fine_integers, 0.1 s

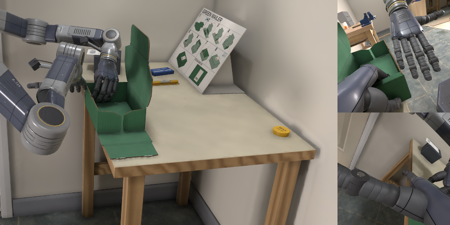R 370 -20 832, 0 0 -100, 20 98 0, 96, tips 122 1 31, 27 143 97, 4 153 102, -18 145 98, -39 125 81. L 478 72 825, -35 -15 -92, 4 98 -18, 5, tips 15 -39 124, 22 -59 126, 4 -59 124, -13 -58 122, -28 -61 109. Base. Camera 174 -1288 1389, 37 84 -40, 93 -36 9
37040,-2002,83192,3195,31235,11,9600,12207,102,3134,2700,14341,9658,443,15350,10217,-1772,14459,9761,-3864,12534,8124,47834,7224,82470,-1012,-27759,2369,529,1528,-3856,12363,2163,-5874,12554,415,-5896,12418,-1274,-5782,12202,-2806,-6127,10911,0,0,0

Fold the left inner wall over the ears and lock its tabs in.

37097,-1951,83147,3247,31258,4,9600,12205,31,3104,2712,14373,9634,474,15369,10216,-1754,14421,9793,-3765,12334,8424,47867,7549,81566,-406,-27052,2317,0,1928,-6956,10863,1963,-3974,11754,415,-5197,12118,-1183,-5286,12004,-2712,-6040,10910,6,0,1
